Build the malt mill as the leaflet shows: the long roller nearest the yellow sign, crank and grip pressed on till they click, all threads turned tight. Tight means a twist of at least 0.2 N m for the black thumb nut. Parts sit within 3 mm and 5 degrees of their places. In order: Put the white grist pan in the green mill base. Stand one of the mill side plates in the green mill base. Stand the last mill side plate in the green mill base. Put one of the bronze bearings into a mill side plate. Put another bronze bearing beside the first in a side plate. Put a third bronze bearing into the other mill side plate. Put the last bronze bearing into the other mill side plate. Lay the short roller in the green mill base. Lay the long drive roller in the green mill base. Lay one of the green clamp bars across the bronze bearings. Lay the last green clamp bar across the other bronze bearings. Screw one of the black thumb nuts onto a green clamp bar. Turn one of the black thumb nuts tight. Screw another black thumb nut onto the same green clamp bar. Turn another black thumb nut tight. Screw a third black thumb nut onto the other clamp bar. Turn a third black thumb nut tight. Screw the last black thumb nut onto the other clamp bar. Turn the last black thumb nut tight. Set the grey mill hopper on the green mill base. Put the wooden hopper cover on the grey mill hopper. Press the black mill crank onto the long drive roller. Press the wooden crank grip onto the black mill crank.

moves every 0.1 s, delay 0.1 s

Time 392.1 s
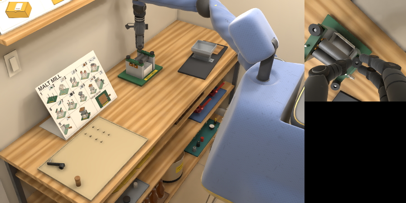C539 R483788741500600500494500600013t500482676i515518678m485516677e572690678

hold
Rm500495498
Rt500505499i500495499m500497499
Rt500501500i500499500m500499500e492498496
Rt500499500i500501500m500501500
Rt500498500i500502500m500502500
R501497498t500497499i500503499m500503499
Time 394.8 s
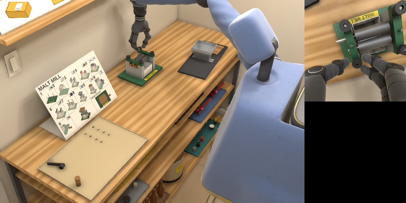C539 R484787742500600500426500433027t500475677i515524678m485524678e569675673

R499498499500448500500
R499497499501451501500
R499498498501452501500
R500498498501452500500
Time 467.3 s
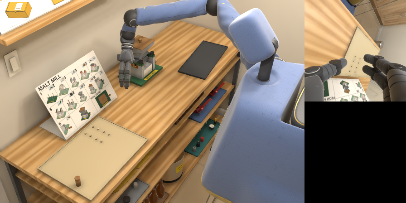C539 R467776624498569428488428431038t500469676i515530678m485529678e583689681

R471513444489514485500
R472513443489514484500
R474514443488514483500e477545491
R475515443488513483500
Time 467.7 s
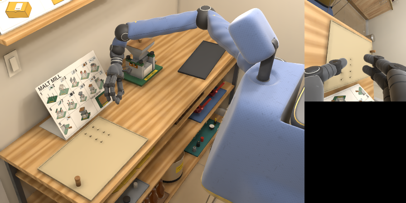C539 R455782601498558419457426448038t500469676i515530678m485529678e571707678

R476514442489512482500
R477515441489511481500
R478516441488511481500
R478517440488510481500
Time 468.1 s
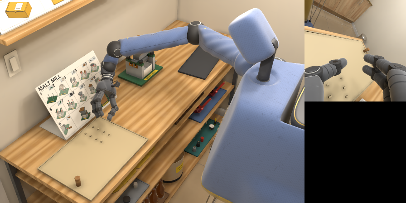C539 R445788576499545411430436468038t500469676i515530678m485529678e560725672

R479517441489509481500e477550474
R479518440489509481500e477549472
R479519441489508480500
R480519441489507480500
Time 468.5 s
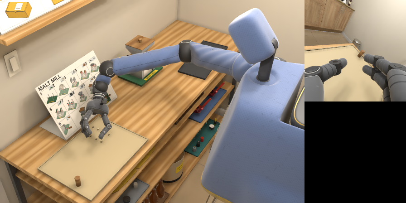C539 R436795552499531405411457487038t500469676i515530678m485529678e549746661

R480520441490506480500
R480521442490506479500
R485516457492504485500
R494508479496502493500
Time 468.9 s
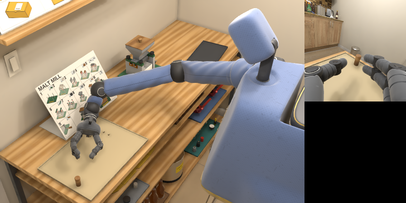C539 R428803528499518402401485498038t500469676i515530678m485529678e539766644

hold
hold
R501499498
hold
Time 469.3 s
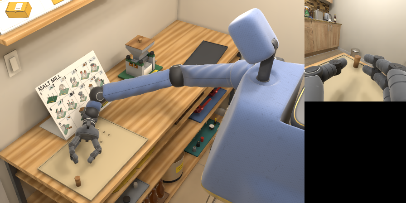C539 R427804525499516401401487499038t500469676i515530678m485529678e538770640

hold
R500500498
hold
hold
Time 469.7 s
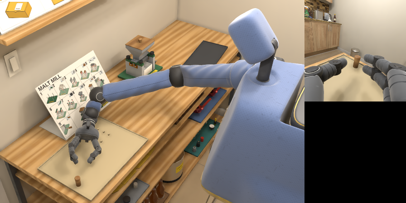C539 R427805525499516401401487499038t500469676i515530678m485529678e537770640

R500501496500501499500
R495507484497501495500e493508488
R491513472495501490500
R491514473496501491500
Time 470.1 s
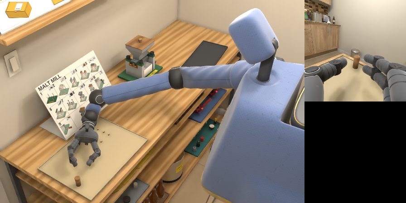C539 R426807521499513401400493500038t500469676i515530678m485529678e537772638

R495511484498501495500
R499505494499501498500
hold
hold
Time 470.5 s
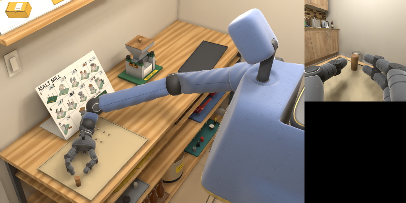C539 R424811515499510401400500501038t500469676i515530678m485529678e534777631

hold
R500501494
R501503489
R501505482
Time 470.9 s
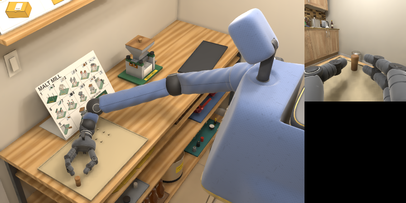C539 R424811514499510401400500502038t500469676i515530678m485529678e534778630

R500507478
R500506480
R500503487
R501501493
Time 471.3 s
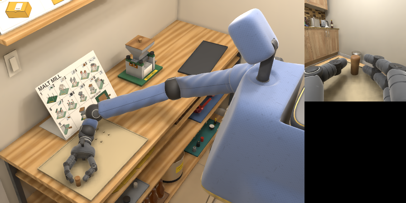C539 R424814506499510401400500501038t500469676i515530678m485529678e532781626

hold
hold
R500499499
Rt500503500i500496500m500496500
Rt500511500i500488500m500488500
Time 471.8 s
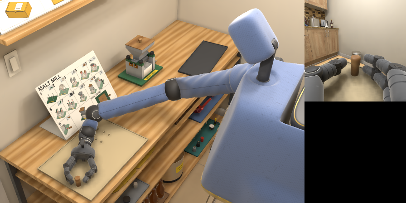C539 R424814505498510401400500502038t500469676i515530678m485529678e532781625

Rt500511500
Rt500511500i500489500m500490500
Rt500505498i500495498m500496498
Rt500515493i500488495m500489495
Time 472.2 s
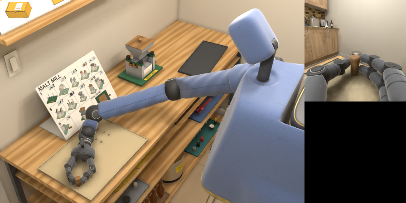C539 R424814505498510401400500502019t500478677i515520679m485519679e532781625

R501498499t500524488i500482491m500482492
R501493500i500481492
R502487504501500502500t500525489i500480492m500481493
R507484516504499505500t500524489
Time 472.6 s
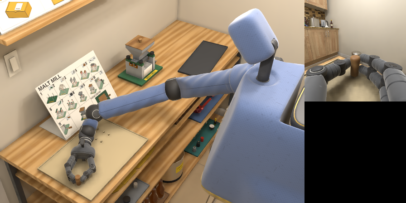C539 R424813506498510401400500502016t500480675i515519677m485518677e532781626

R512484531506499509500e510476531
R516486546508498513500
R520490554510496516500
R521492558511495517500
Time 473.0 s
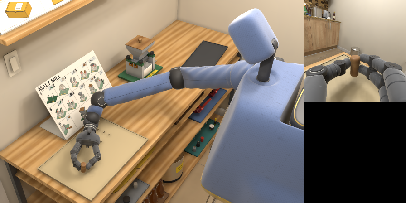C539 R430807522498520402401484499016t500480675i515519677m485518677e538773638

R522493559511494516500
R522494559511494516500e519456536
R522495559512493516500e520454533
R523496559512492516500e520453530
